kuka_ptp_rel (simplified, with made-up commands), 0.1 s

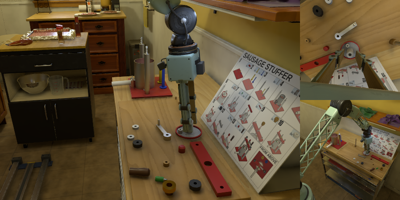R joints 9 48 90 -5 35 25, 920 -152 927, 12 -7 -99, 50 87 0, 50. Torso joints 147. Base. Camera 656 -946 1378, 14 90 -41, 99 -16 -1

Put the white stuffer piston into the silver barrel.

GRIP(10.4)
